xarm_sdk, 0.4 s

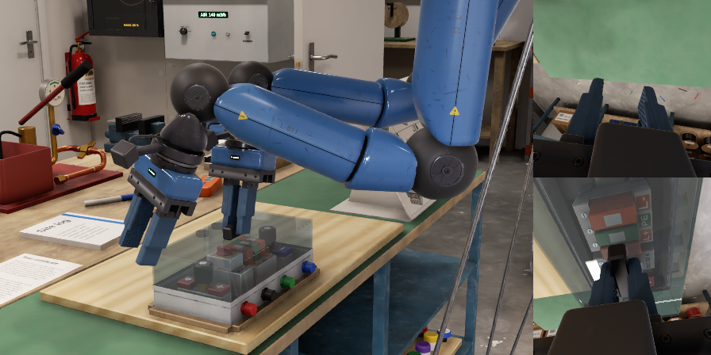R 424 195 130, 0 23 -97, -100 0 0, 15. L 432 420 163, 34 20 -92, -89 37 -25, 39. Base. Camera -200 1155 498, 49 -83 -25, -86 -51 -1
right.set_servo_cartesian([423.9, 194.7, 130.3, -179.8, 13.2, -89.7])
right.set_gripper_position(139)
left.set_servo_cartesian([432.0, 420.5, 163.0, -164.5, 17.5, -107.6])
left.set_gripper_position(353)
base.move(0.0, 0.0, 0.0)

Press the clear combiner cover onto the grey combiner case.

right.set_servo_cartesian([423.4, 193.7, 110.5, -180.1, 12.6, -89.4])
right.set_gripper_position(1)
left.set_servo_cartesian([432.4, 420.6, 162.8, -164.5, 17.5, -107.6])
base.move(0.2, 0.0, 0.0)
